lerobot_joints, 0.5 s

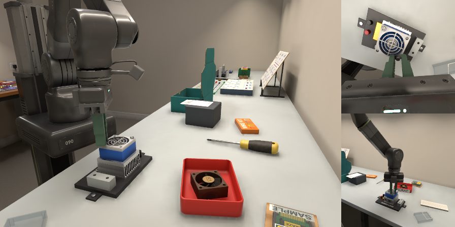R joints 9 32 103 0 45 126, 449 -126 897, 0 0 -100, 72 -70 0, 14. Torso joints 438. Camera 853 -383 1089, -60 75 -29, 78 62 -1
{"j1.pos": 8.7, "j2.pos": 31.7, "j3.pos": 103.4, "j4.pos": -0.2, "j5.pos": 44.9, "j6.pos": 125.7, "grip.pos": 13, "t1.pos": 437.6}

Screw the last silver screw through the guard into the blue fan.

{"j1.pos": 8.9, "j2.pos": 31.7, "j3.pos": 103.2, "j4.pos": 0.3, "j5.pos": 45.3, "j6.pos": 58.0, "grip.pos": 13, "t1.pos": 437.6}
